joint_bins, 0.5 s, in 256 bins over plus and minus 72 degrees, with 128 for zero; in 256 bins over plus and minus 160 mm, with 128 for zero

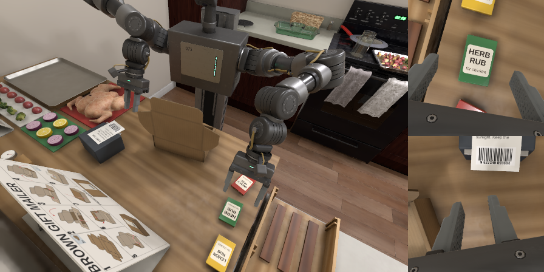R joints 133 17 -114 118 -68 9 12, 518 -134 144, 39 -3 -92, -6 -100 1, 30. L joints 121 40 -124 85 -58 8 -48, 680 365 100, 45 -5 -89, -9 -100 1, 88. Torso joints 607. Base. Camera 1010 339 642, -67 -22 -71, -37 93 6

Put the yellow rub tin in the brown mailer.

128 128 128 128 128 128 128 69 111 109 127 79 143 140 109 204 128 128 128 128
